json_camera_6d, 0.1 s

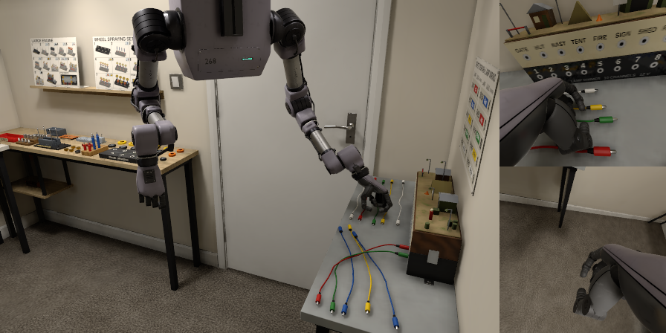R -305 115 1158, -20 67 72, 37 73 -58, 10, tips 15 29 108, 22 64 109, 5 44 74, -11 40 66, -27 38 60. L 452 167 1286, -11 99 -4, -99 -10 6, 11, tips 16 -28 108, 22 -64 110, 5 -44 75, -11 -40 67, -27 -37 59. Base. Camera 646, -3 -93 -35
{"right": {"position": [-0.305, 0.115, 1.158], "rotation": [0.908, -0.145, 0.393, 0.366, 0.730, -0.577], "gripper": 0.010, "thumb": [0.015, 0.029, 0.108], "index": [0.022, 0.064, 0.109], "middle": [0.005, 0.044, 0.074], "ring": [-0.011, 0.040, 0.066], "little": [-0.027, 0.038, 0.060]}, "left": {"position": [0.452, 0.167, 1.286], "rotation": [-0.057, -0.048, -0.997, -0.993, -0.105, 0.062], "gripper": 0.011, "thumb": [0.016, -0.028, 0.108], "index": [0.022, -0.064, 0.110], "middle": [0.005, -0.044, 0.075], "ring": [-0.011, -0.040, 0.067], "little": [-0.027, -0.037, 0.059]}, "base": [0.000, 0.000, 0.000]}

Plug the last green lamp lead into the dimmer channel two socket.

{"right": {"position": [-0.306, 0.115, 1.158], "rotation": [0.908, -0.145, 0.393, 0.366, 0.730, -0.578], "gripper": 0.010, "thumb": [0.015, 0.029, 0.108], "index": [0.022, 0.064, 0.109], "middle": [0.005, 0.044, 0.074], "ring": [-0.011, 0.040, 0.067], "little": [-0.027, 0.038, 0.060]}, "left": {"position": [0.451, 0.188, 1.288], "rotation": [-0.058, -0.049, -0.997, -0.993, -0.103, 0.063], "gripper": 0.011, "thumb": [0.016, -0.028, 0.108], "index": [0.022, -0.065, 0.110], "middle": [0.005, -0.043, 0.075], "ring": [-0.011, -0.040, 0.067], "little": [-0.027, -0.037, 0.060]}, "base": [0.000, 0.000, 0.000]}
